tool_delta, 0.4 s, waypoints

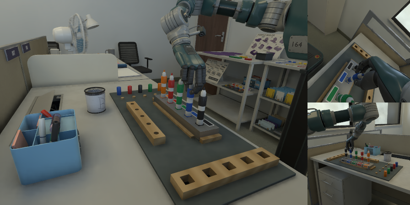R 126 169 563, 0 100 5, 45 5 -89, 15, tips 13 33 125, 23 63 124, 3 64 123, -10 40 66, -21 39 59. Base. Camera 304, 1 36 93, 100 -3 0

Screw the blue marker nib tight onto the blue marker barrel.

R501500502498501523490t500503499i500498499m500497500r500500499l500500500 B500500500
